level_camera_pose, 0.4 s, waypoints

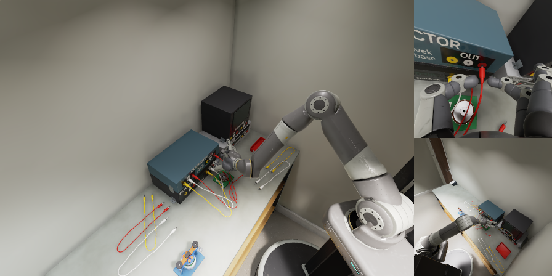R 65 883 819, -48 50 72, 65 -34 68, 17, tips 0 -22 158, 30 111 168, 0 19 160, -30 109 169. Base. Camera 1017, 0 67 75, 100 1 0
R516721455452550572565466568017t500500500i500500500m500500500r500500500 B500500500

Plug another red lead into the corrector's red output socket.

R517721454447544572564466569018t500499500i500513490m500501500r500515489
